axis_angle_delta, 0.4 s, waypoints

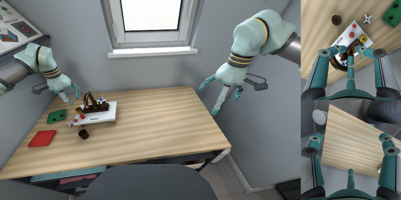R 439 -281 322, 0 0 -100, 0 100 0, 142, tips 0 -82 147, 71 41 147, -71 41 147. L 541 419 222, 0 -2 -100, 11 99 -2, 26, tips 0 22 146, 17 -10 145, -18 -11 145. Base. Camera 109 0 628, 72 -1 -69, -1 -100 0

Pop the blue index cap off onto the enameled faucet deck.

right position: 0.0 0.0 0.0
left position: 2.3 -3.3 3.6; rotation: 0.00 0.01 -1.00 45.6; gripper: 1.9; thumb: 0.0 -0.4 -0.1; index: -0.4 0.3 -0.1; middle: 0.5 0.3 -0.1
base: 0.0 0.0 0.0
